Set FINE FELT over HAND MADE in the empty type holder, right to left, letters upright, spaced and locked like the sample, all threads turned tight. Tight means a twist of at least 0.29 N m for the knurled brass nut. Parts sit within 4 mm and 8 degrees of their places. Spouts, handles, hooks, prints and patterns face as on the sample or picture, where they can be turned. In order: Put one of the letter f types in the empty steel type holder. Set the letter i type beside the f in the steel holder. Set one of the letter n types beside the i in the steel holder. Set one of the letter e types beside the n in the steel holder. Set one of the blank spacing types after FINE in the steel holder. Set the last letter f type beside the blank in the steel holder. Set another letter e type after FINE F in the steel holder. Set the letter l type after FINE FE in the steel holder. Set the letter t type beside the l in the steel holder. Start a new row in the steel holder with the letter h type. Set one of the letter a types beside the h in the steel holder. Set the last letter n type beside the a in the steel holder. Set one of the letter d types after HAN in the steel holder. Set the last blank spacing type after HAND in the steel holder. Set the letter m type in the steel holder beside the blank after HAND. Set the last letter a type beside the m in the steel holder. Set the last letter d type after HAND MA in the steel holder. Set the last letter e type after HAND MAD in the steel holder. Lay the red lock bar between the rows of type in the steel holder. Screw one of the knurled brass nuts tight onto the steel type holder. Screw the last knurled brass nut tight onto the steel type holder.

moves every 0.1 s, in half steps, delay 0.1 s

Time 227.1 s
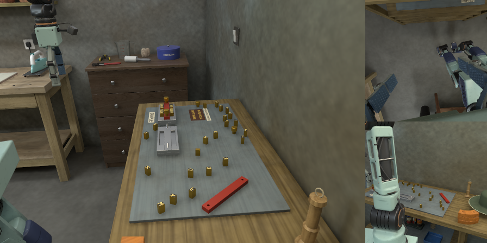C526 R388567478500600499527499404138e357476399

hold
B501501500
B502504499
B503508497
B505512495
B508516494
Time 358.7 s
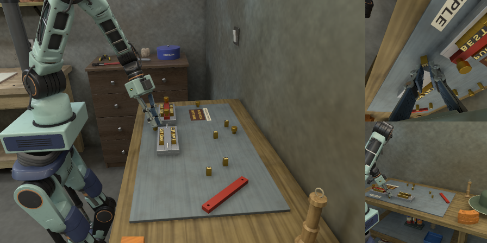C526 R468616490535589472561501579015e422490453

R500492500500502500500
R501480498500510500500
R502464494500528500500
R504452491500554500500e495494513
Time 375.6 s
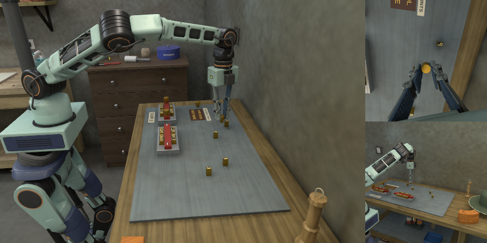C526 R530605480500600499585500552022e452523448

R387498504501392503500e442466429
R389500505501392503500e445474436
R391500506501394503500e447480441
R392500504500394504500e450490445
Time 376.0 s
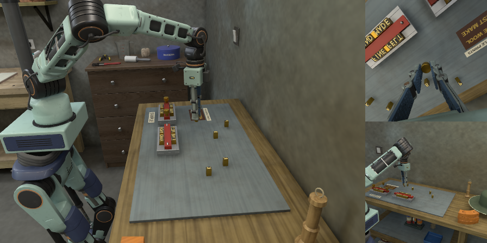C526 R503604482501600500511500599022e435512430

R396500503500398504500e453496448
R404500504501406503500e458502452
R428502503501428503500e471508463
R457504501501458503500
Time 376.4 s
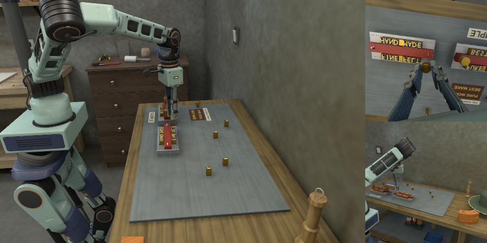C526 R484604482501600500450500586022e427511422

R480506501501478503500
R495506502
hold
hold
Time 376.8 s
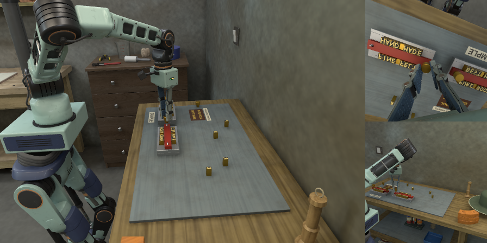C526 R480605483499600500437499578022e425513419

R500500500
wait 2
R500504500
R500508500
R500510500
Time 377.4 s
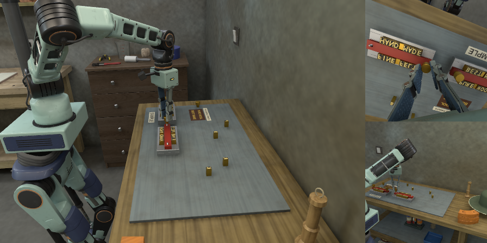C526 R480606483499600500438499578022e425513419

R500510500
R500506500
R500504500498504499500
R500502500500520500500
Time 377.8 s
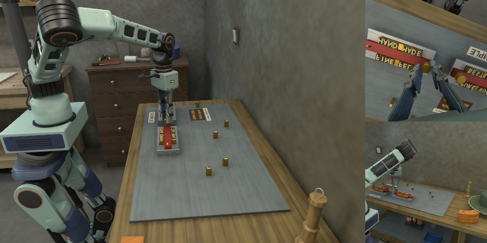C526 R480608483499600500438500578022e426514419

R500502500500540500500
R500502500500572500500
R500502500500602500500e487462529
R500504500500614500500
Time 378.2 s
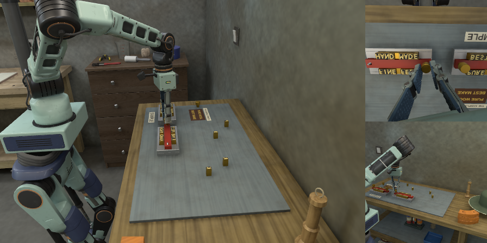C526 R480608483499600500476500597022e424509421

R500504500500616500500
R500504500499618502500
R500504500499616502500
R500504500500616500500e487466546
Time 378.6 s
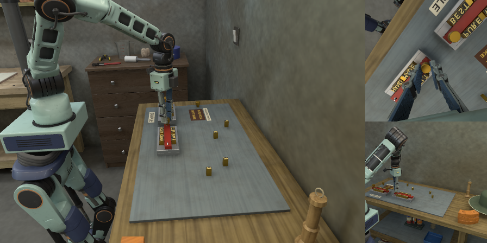C526 R480608483499600501560500580022e421500431

R500504500500616500500
R500504500499616502500
R500504500499616502500
R500504500500616500500e491478546
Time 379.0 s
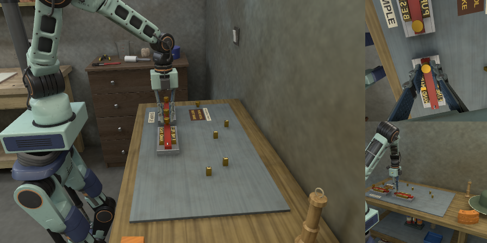C526 R480608483499600501600501504022e418492441

R500504500499616502500
R500504500499616502500
R500502500499618502500
R500502500499616502500e496490533
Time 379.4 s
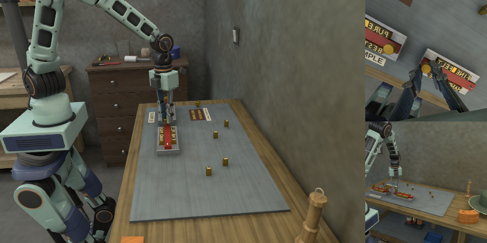C526 R480608483500600500557500418022e415486454

R500502500500616500500
R500502500500616500500
R500502500499618502500
R500502500500618500500
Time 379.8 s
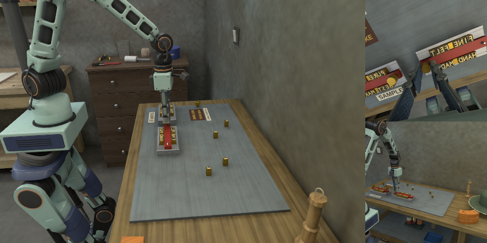C526 R480608483499600500472500404022e414484461

R500502500500616500500
R500502500500618500500e500498517
R500502500500616500500
R500502500500616500500
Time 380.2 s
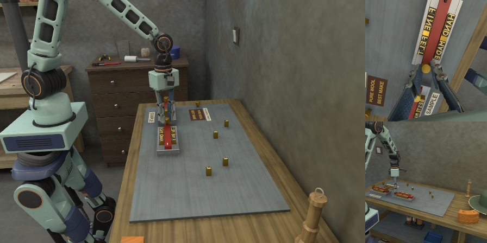C526 R480608483499600500413499451022e413484465

R500502500500616500500
R500502500500614500500
R500502500500616500500
R500502500500618500500
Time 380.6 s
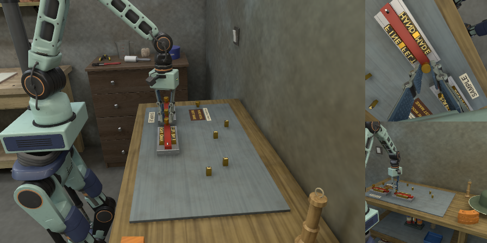C526 R480608483499600500412499547022e413483471

R500502500500610500500
R500502500500584500500
R500502500500556500500
R500502500500528500500
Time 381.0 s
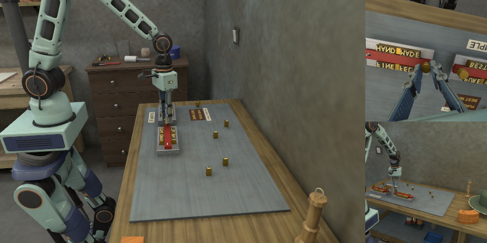C526 R480608483499600500458500591022e413483474

hold
hold
R500502500500498500510
hold
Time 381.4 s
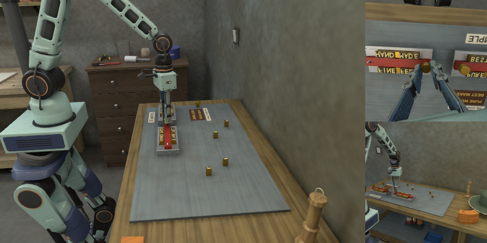C526 R480608483499600500462500592022e413483474

R500502500
R500500500500500500500e501500492
R500500500500498500500
R500498500500480500500
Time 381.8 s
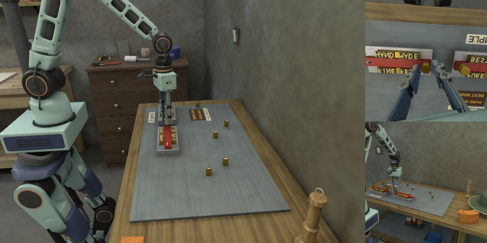C526 R480609482499600500461500592032e413483473

R499498502500458500500
R500498500500426500500
R501500498500398500500
R500500500502388501500
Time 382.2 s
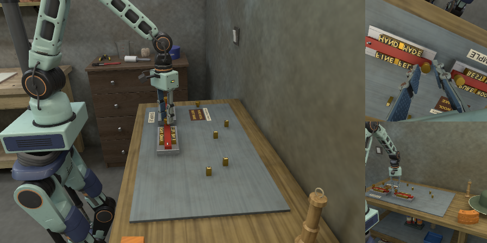C526 R480608483499600500426499568032e413483472

R500500500502384501500
R500500500500384500500e503502475
R500500500500384500500
R500500500500382500500
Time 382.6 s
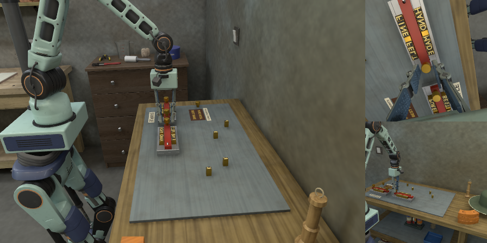C526 R480608483499600500401499486032e413483468

R500500500500382500500
R500500500502382501500
R500500500502384501500e505506470
R500502500500384500500
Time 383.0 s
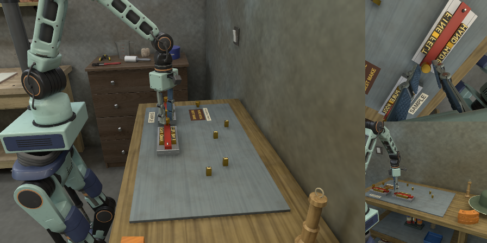C526 R480608483499600500459500409032e414484461

R500502500500384500500
R500500500500384500500
R500500500500384500500e507512464
R500500500500382500500
